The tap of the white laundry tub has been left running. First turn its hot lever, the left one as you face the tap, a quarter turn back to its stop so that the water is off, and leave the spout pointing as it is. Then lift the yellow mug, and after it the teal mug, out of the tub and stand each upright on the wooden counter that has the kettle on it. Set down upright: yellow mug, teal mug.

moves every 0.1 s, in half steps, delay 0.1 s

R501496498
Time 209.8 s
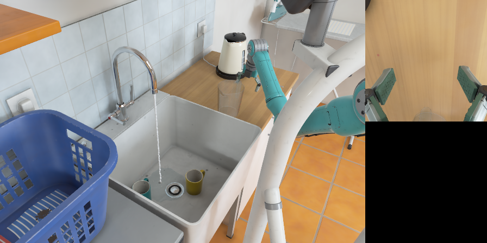C538 R582691562497598518581513443096

R500476500504502501500
R497444503509502504500
R489416505514508507500
R483400507517514510500
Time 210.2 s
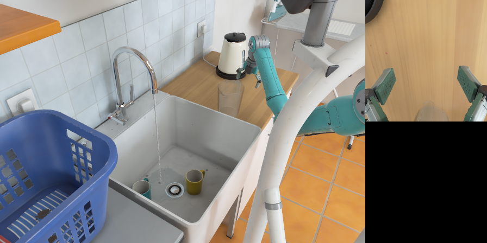C538 R581683562496597523580517442096

R474400505519520516500
R467408501517526518500
R461422494514526521500
R457434485511526524500
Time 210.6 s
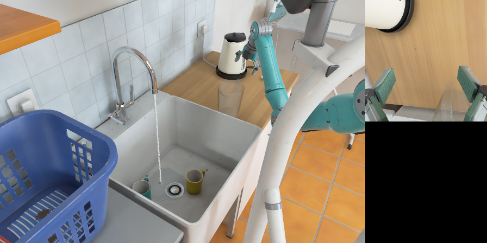C538 R575663563490592537566534433096

R452444476507526525500
R449452466505526528497
R447464456503526528500
R445474449502524529489
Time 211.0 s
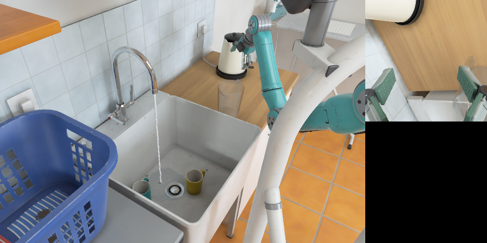C538 R564651557480587545543549424096

R444484440499522527500
R446492432495522528487
R446500423494522531500
R446506415492520531493
